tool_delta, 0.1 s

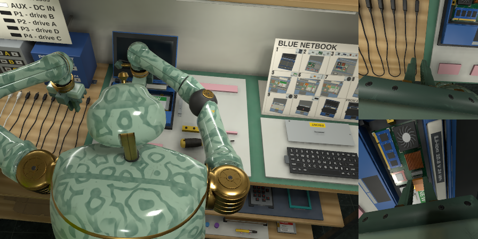R -117 957 839, 0 100 1, 9 -1 100, 23. L -339 873 695, 1 100 6, 97 0 -25, 12. Base. Camera 1842, 3 80 60, 100 -3 0

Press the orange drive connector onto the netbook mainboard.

R500500505500500500477 L500500500 B500500500
